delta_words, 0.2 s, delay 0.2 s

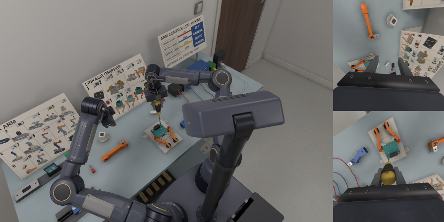R -98 808 721, 1 100 -3, -94 0 -33, 33. L -321 752 599, -2 90 43, -48 -39 79, 55. Base. Camera 1007, -5 76 65, 100 6 0

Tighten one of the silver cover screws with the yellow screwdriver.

R down 3 tipaway 0 close 33 L right 0
